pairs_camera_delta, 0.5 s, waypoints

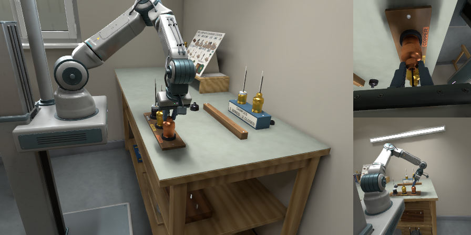R -28 -2 859, -19 60 77, -94 11 -32, 24. Base. Camera 432, 2 -92 -39

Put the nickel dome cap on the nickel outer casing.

position x=+0 y=+0 z=+0 rotation rx=+0.0 ry=+0.9 rz=+0.4 grip=+15 | base forward=+0 left=+0 turn_left=+0.0
